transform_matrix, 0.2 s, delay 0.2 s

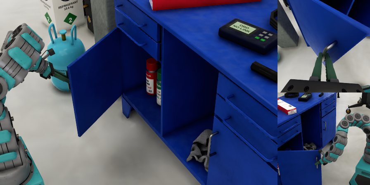R 446 364 474, 71 -16 -69, -22 -98 0, 10. Camera -18 -1168 1613, 37 69 -62, 87 -49 -3
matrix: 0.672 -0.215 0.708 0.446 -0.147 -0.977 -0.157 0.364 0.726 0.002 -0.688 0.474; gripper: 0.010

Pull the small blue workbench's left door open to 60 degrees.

matrix: 0.672 -0.210 0.711 0.447 -0.142 -0.978 -0.154 0.364 0.727 0.003 -0.687 0.474; gripper: 0.028
